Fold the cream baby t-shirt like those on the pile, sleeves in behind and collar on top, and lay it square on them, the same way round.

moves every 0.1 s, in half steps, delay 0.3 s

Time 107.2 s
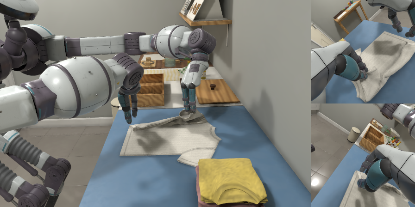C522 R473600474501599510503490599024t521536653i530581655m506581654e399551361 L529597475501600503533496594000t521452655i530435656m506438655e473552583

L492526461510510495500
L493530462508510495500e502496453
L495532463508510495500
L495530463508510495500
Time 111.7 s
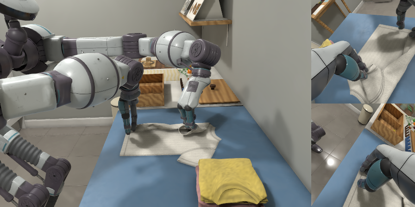C522 R471612472499598479503521598024t521536653i530581655m506581654e408545367 L528604460510598518547479586000t521452655i530435656m506438655e474549561

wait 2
R500502500 L501500498
R500506500 L503500499
R497506501 L504500501
R496502499 L504500501
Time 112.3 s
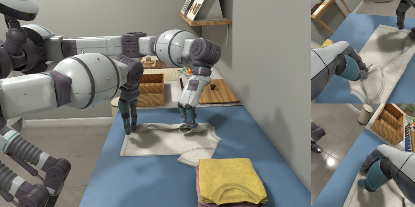C522 R471612472499598479503521598024t521536653i530581655m506581654e408545367 L528604460510598518547479586000t521452655i530435656m506438655e474549560

L506498499
R497500498 L507498500
R497500498 L507498500
R496500499m500499500 L507500500
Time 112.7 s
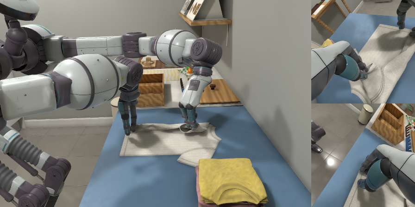C522 R471613472499598479503521598024t521536653i530580655m506581654e408545367 L529604460510598518547479586000t521452655i530435656m506438655e474549560

R496500499 L506500499
L506500499
hold
L503498499
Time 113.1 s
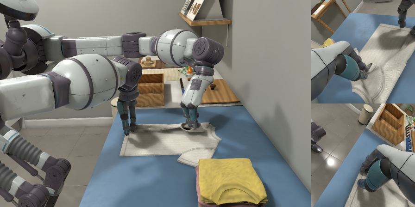C522 R470613472499598479503521598024t521536653i530580655m506580654e408545367 L531603460510598518547479586000t521452655i530435656m506438655e474549558

Rm500501500
hold
hold
hold
